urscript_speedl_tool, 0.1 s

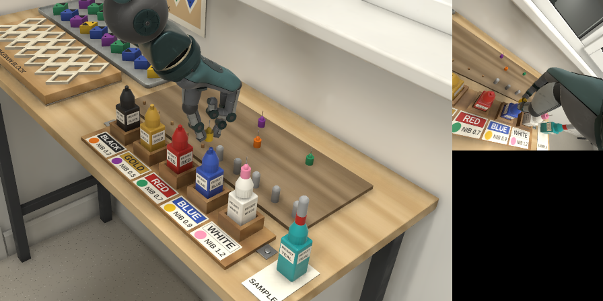R 3 472 710, 0 100 0, 89 0 45, 3, tips 15 34 125, 16 58 126, 6 45 64. Camera 606, 3 58 81, 100 -6 0

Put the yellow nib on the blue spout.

speedl(in_tool([-0.011, -0.006, -0.003, -0.01, 0.03, 0.02]), a=5)
rq_move(255)
set_thumb([0.000, 0.000, 0.000])
set_index([0.000, 0.000, 0.000])
set_middle([0.000, 0.000, 0.000])
